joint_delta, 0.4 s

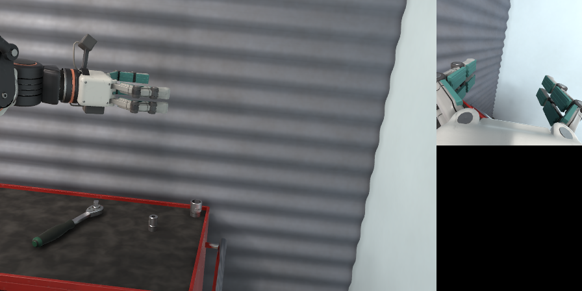R joints -27 -17 126 -84 43 -92, 536 69 411, 96 -26 -7, -27 -96 -3, 120. Torso joints 206. Camera 11 -696 588, 65 70 -29, 75 -66 9

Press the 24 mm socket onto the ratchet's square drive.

R493615579570513450500
